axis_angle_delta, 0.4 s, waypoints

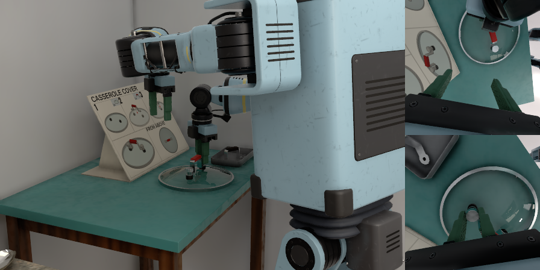R 533 -76 54, 0 -1 -100, -99 12 -1, 25. L 562 65 217, 0 -1 -100, -99 10 -1, 80. Base. Camera -700 906 528, 76 -60 -24, -62 -78 0

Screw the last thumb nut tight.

right position: -0.1 0.0 0.0; rotation: 0.00 0.00 1.00 37.5; gripper: 3.8
left position: 0.0 0.0 -0.1; rotation: 0.95 0.03 -0.30 0.1
base: 0.0 0.0 0.0
